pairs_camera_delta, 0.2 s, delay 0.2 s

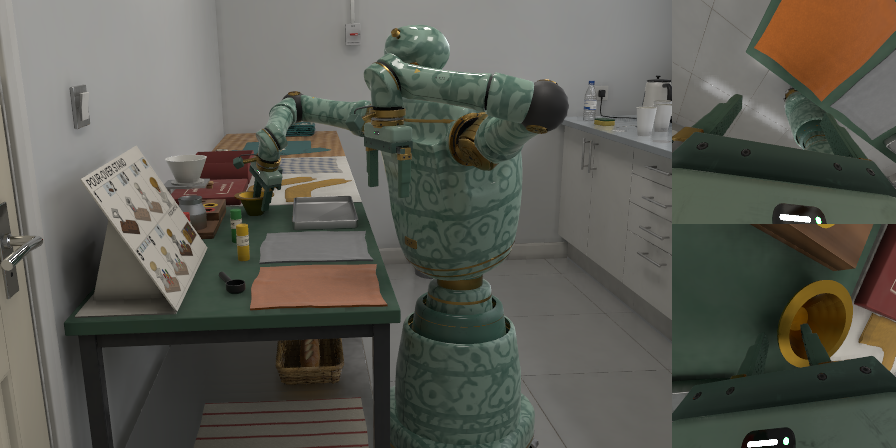R -218 -66 2011, -20 79 57, -51 -59 63, 46. L 103 -76 1367, 2 97 26, -43 -22 87, 110. Base. Camera 492, -2 -97 -25

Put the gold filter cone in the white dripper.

R: position x=+0 y=+1 z=+0 grip=-46 | L: position x=+0 y=+0 z=+0 | base forward=+0 left=+0 turn_left=+0.0
